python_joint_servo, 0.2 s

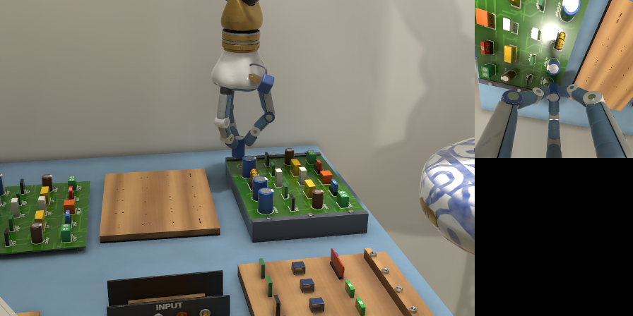R joints 7 29 -15 106 11 45 -16, 488 -144 83, 2 0 -100, 98 -20 2, 16, tips 0 -16 145, 14 7 145, -14 8 145. Torso joints 479. Base. Camera 604 848 455, -11 -92 -38, -99 11 1
arm.servo_j([0.125, 0.512, -0.257, 1.857, 0.187, 0.780, -0.286])
arm.gripper.move(0.016)
arm.move_thumb(0.000, -0.016, 0.145)
arm.move_index(0.014, 0.007, 0.145)
arm.move_middle(-0.014, 0.008, 0.145)
torso.move(0.479)
base.move(0.000, 0.000, 0.000)

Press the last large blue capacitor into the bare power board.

arm.servo_j([0.133, 0.514, -0.256, 1.890, 0.188, 0.754, -0.296])
arm.gripper.move(0.001)
arm.move_thumb(0.000, -0.002, 0.138)
arm.move_index(-0.005, -0.003, 0.134)
arm.move_middle(0.004, -0.003, 0.134)
